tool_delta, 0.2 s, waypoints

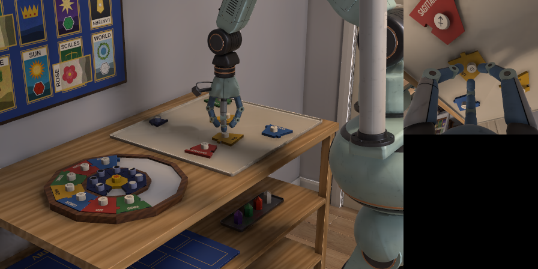R 59 653 1695, 0 100 0, 10 0 100, 31, tips 0 -24 147, 21 12 146, -20 12 147. Base. Camera 707, 0 37 93, 100 1 0

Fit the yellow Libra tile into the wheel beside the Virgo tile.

R498504507499500500501t500500500i500500500m500500500 B500500500
